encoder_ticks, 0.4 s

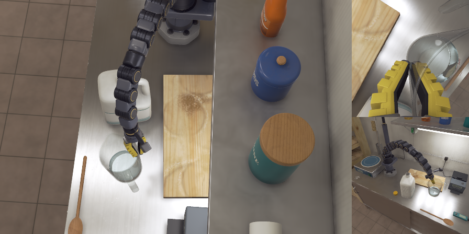R joints 14 19 2 13 18 19 126, 586 -104 214, 36 19 -91, 48 -87 1, 0. Camera 1089 -8 1746, -38 1 -93, -6 100 4
2210,2265,2067,2193,2252,2259,3476,0

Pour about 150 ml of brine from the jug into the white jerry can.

2253,2180,2054,2299,2448,2207,3153,0
